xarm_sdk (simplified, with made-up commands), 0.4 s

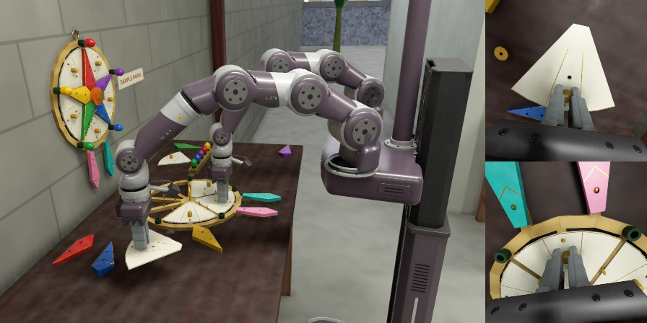R 473 47 31, 0 0 -100, -14 99 0, 13. L 522 450 102, 0 -1 -100, -32 95 -1, 13. Base. Camera 8 1145 642, 31 -87 -37, -94 -33 -2
right.set_servo_cartesian([473.2, 47.1, 31.3, 179.8, -0.1, -171.9])
right.set_gripper_position(118)
left.set_servo_cartesian([522.1, 450.2, 102.3, -179.5, 0.1, -161.3])
left.set_gripper_position(118)
base.move(0.0, 0.0, 0.0)

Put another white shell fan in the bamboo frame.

right.set_servo_cartesian([473.4, 47.8, 31.0, 179.8, 0.0, -171.9])
right.set_gripper_position(253)
left.set_servo_cartesian([522.2, 450.1, 102.6, -179.5, 0.1, -161.3])
left.set_gripper_position(83)
base.move(-0.1, -0.2, 0.0)
